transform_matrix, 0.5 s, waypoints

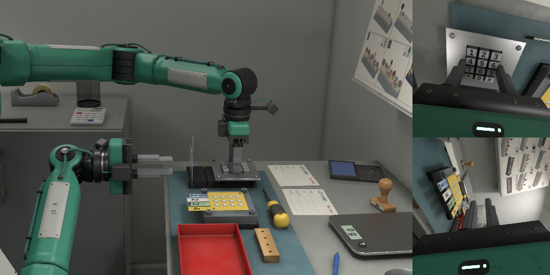R 516 21 126, 100 1 -1, 1 0 100, 16. L 692 219 55, 0 1 -100, -1 -100 -1, 58. Base. Camera 485 -1105 559, 10 95 -31, 100 -9 3
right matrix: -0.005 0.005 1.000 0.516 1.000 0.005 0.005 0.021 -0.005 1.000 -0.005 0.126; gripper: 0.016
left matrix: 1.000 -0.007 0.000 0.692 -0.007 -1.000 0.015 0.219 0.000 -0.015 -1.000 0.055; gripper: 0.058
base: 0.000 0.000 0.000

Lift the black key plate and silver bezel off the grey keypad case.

right matrix: -0.005 0.004 1.000 0.516 1.000 0.004 0.005 0.020 -0.004 1.000 -0.004 0.126
left matrix: 1.000 -0.007 0.002 0.692 -0.007 -1.000 0.015 0.217 0.001 -0.015 -1.000 0.051; gripper: 0.048
